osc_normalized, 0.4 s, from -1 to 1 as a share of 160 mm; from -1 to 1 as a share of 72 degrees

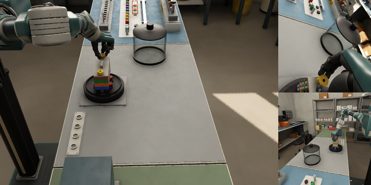R 393 23 155, 0 0 -100, 55 83 0, 16, tips 15 31 124, 24 61 125, 7 63 124, -9 40 63, -21 39 57. Base. Camera 537 -1034 832, 1 76 -65, 100 -2 0

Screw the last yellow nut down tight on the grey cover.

[0.015, 0.003, 0.003, 0.000, -0.002, -0.618, 0.97, 0.000, 0.000, 0.000, -0.005, -0.008, -0.002, 0.000, 0.000, 0.000, -0.006, -0.001, -0.024, -0.003, 0.005, -0.017, 0.000, 0.000, 0.000]
